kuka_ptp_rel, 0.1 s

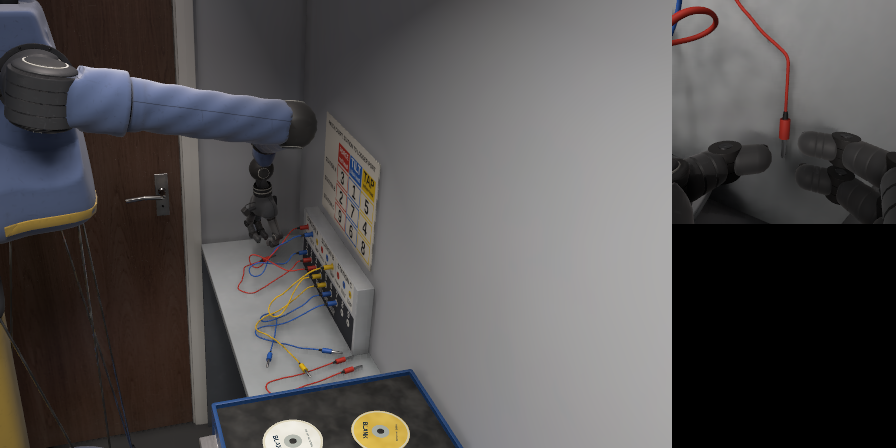R joints 79 4 -112 81 -64 -11 64, 726 146 71, 7 1 -100, -24 97 -1, 20, tips 0 -22 159, 15 21 160, -15 21 160. Torso joints 945. Base. Camera -64 -1661 1144, 45 77 -45, 88 -48 6

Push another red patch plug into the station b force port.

PTP_REL {A1 -0.67, A2 -0.21, A3 -0.30, A4 -0.95, A5 0.55, A6 -0.19, A7 -0.66}
GRIP(20.3)
